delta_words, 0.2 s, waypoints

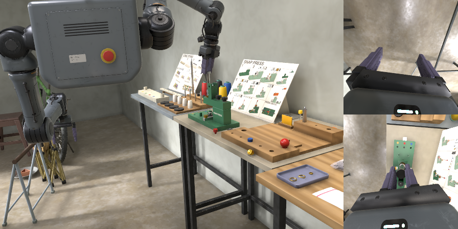R 156 210 1538, -16 97 20, 77 0 63, 26. L -583 508 1513, 0 100 0, -98 0 -19, 94. Base. Camera 1268, -2 26 96, 100 7 0

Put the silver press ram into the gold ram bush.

R down 5 tipaway 0 close 26 L right 0 B500500500
